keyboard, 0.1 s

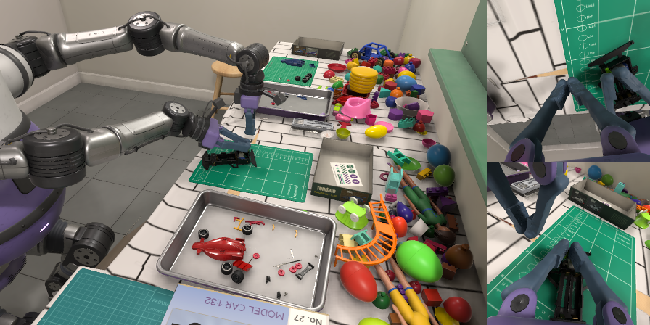R 13 533 825, 89 44 11, 12 1 -99, 2. L 29 524 895, 0 100 0, -17 0 -99, 0. Camera 573, 1 58 81, 100 -2 0

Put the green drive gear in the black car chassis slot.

R> f1 x2
